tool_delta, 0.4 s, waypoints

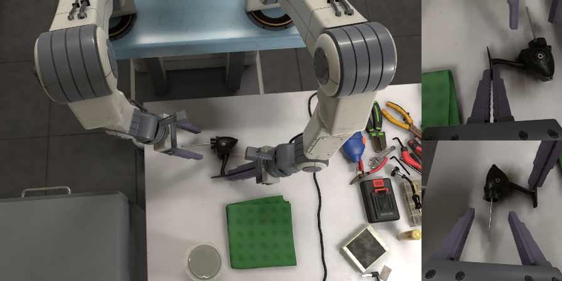R -36 947 293, 59 80 5, 8 0 -100, 58. L 57 962 215, -60 80 -1, -1 0 100, 3. Camera 980, 0 95 30, 100 0 0

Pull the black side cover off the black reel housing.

R549505528500501500500 L500500500500500500497
